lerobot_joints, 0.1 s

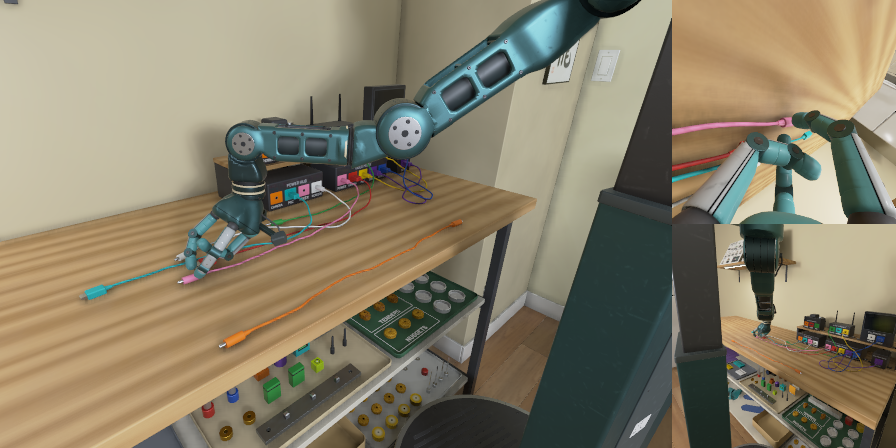R joints -62 45 47 3 -89 -42, 303 577 18, -17 69 -71, -17 69 71, 29, tips 0 29 106, 17 10 152, -17 10 153. Torso joints 678. Base. Camera -311 623 370, 81 -41 -42, -45 -89 1
{"j1.pos": -61.8, "j2.pos": 45.1, "j3.pos": 47.3, "j4.pos": 3.3, "j5.pos": -88.6, "j6.pos": -42.1, "grip.pos": 20, "thumb_x.pos": 0.0, "thumb_y.pos": 29.1, "thumb_z.pos": 106.2, "index_x.pos": 17.0, "index_y.pos": 9.8, "index_z.pos": 152.3, "middle_x.pos": -17.1, "middle_y.pos": 9.9, "middle_z.pos": 152.7, "t1.pos": 677.6, "forward.pos": 0.0, "left.pos": 0.0, "turn_left.pos": 0.0}

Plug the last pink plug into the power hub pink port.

{"j1.pos": -61.8, "j2.pos": 45.8, "j3.pos": 43.7, "j4.pos": 3.3, "j5.pos": -85.7, "j6.pos": -42.4, "grip.pos": 20, "thumb_x.pos": 0.0, "thumb_y.pos": 29.1, "thumb_z.pos": 105.5, "index_x.pos": 16.8, "index_y.pos": 10.0, "index_z.pos": 152.4, "middle_x.pos": -16.8, "middle_y.pos": 10.0, "middle_z.pos": 152.7, "t1.pos": 677.6, "forward.pos": 0.2, "left.pos": 0.0, "turn_left.pos": 0.0}
